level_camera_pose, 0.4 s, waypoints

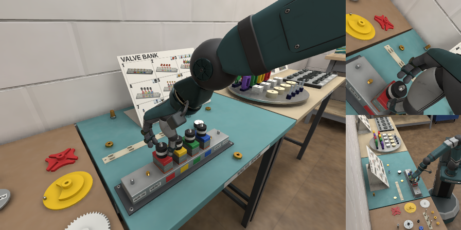R -34 258 317, 0 100 1, -77 -1 64, 43, tips 15 18 124, 24 75 125, 7 76 125. Base. Camera 360, -1 47 88, 100 2 0
R491564329500600501423499564043t500500500i500500500m500500500 B500500500

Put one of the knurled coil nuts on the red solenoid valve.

R491559329500600501423499564043 B500500499
